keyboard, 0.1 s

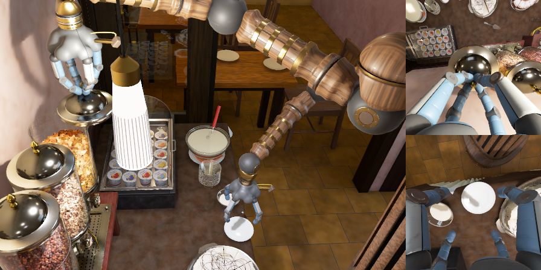R 224 1239 986, 1 100 1, -75 1 -67, 149, tips 0 -85 179, 84 0 179, 0 84 179, -84 0 179. L -309 538 836, -1 100 2, 68 2 -74, 6, tips 0 13 179, 13 0 178, 0 -13 179, -13 0 179. Camera 1372, 3 64 77, 100 -4 0

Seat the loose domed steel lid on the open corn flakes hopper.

R> f20 s5 L> a19 f3 s10 x6
